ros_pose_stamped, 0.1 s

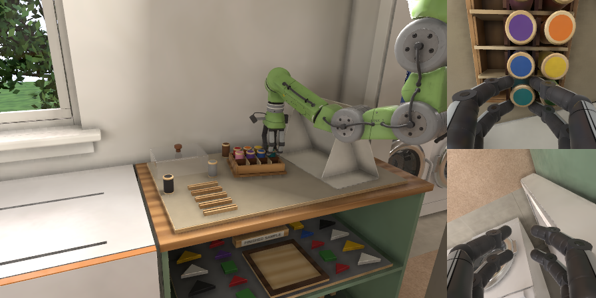R 709 -52 81, 22 20 -96, -27 95 14, 24, tips 18 -20 147, 18 20 147, -18 20 147, -18 -20 147. L 352 563 81, 1 2 -100, 90 43 2, 19, tips 19 18 146, 18 -18 146, -18 -18 146, -18 17 146. Base. Camera -746 435 494, 90 26 -35, 28 -96 1
right_pose: {position: {x: 0.7086, y: -0.0525, z: 0.0811}, orientation: {x: -0.125, y: 0.981, z: 0.085, w: 0.122}}
right_gripper: {position: 0.0235}
right_thumb: {thumb_x: 0.0184, thumb_y: -0.0198, thumb_z: 0.1467}
right_index: {index_x: 0.0184, index_y: 0.0197, index_z: 0.1465}
right_middle: {middle_x: -0.0184, middle_y: 0.0197, middle_z: 0.1465}
right_ring: {ring_x: -0.0184, ring_y: -0.0197, ring_z: 0.1465}
left_pose: {position: {x: 0.3515, y: 0.5628, z: 0.0811}, orientation: {x: -0.534, y: -0.846, z: -0.010, w: 0.001}}
left_gripper: {position: 0.0191}
left_thumb: {thumb_x: 0.0188, thumb_y: 0.0175, thumb_z: 0.1460}
left_index: {index_x: 0.0184, index_y: -0.0176, index_z: 0.1461}
left_middle: {middle_x: -0.0184, middle_y: -0.0176, middle_z: 0.1463}
left_ring: {ring_x: -0.0184, ring_y: 0.0175, ring_z: 0.1460}
base: {forward: 0.0000, left: 0.0000, turn_left: 0.000}

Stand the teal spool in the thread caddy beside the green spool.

right_pose: {position: {x: 0.7085, y: -0.0527, z: 0.0810}, orientation: {x: -0.125, y: 0.981, z: 0.085, w: 0.122}}
right_gripper: {position: 0.0234}
right_thumb: {thumb_x: 0.0184, thumb_y: -0.0203, thumb_z: 0.1461}
right_index: {index_x: 0.0184, index_y: 0.0200, index_z: 0.1466}
right_middle: {middle_x: -0.0184, middle_y: 0.0200, middle_z: 0.1466}
right_ring: {ring_x: -0.0184, ring_y: -0.0200, ring_z: 0.1466}
left_pose: {position: {x: 0.3511, y: 0.5635, z: 0.0847}, orientation: {x: -0.534, y: -0.846, z: -0.010, w: 0.001}}
left_gripper: {position: 0.0252}
left_thumb: {thumb_x: 0.0183, thumb_y: 0.0215, thumb_z: 0.1468}
left_index: {index_x: 0.0184, index_y: -0.0201, index_z: 0.1461}
left_middle: {middle_x: -0.0184, middle_y: -0.0202, middle_z: 0.1464}
left_ring: {ring_x: -0.0184, ring_y: 0.0202, ring_z: 0.1461}
base: {forward: -0.0001, left: 0.0001, turn_left: 0.000}
